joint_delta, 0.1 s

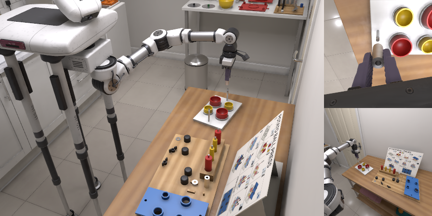R joints -69 105 88 70 77 97 -3, 755 330 163, -1 1 -100, 0 -100 -1, 19. Torso joints 606. Base. Camera 1006 -1050 967, -34 74 -58, 92 38 -6

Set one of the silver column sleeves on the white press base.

R502498501499501498500490 B500500500
